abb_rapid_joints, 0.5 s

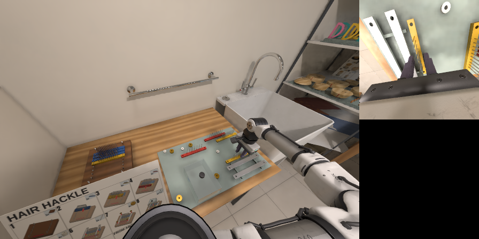R joints 98 96 -104 94 96 -75 -108, 569 -426 819, 0 0 -100, 98 21 0, 26. Torso joints 618. Base. Camera 253 -15 1417, 74 -14 -66, -18 -98 0
MoveAbsJ [98.0,96.4,-104.2,94.4,95.5,-75.3,-107.5], vmax, fine, tool0;
g_MoveTo 25.7;
Set_torso [617.6];
Set_base [0.0,0.0,0.0];

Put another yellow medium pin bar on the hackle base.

g_MoveTo 0.0;
Set_base [-0.1,-0.1,0.0];
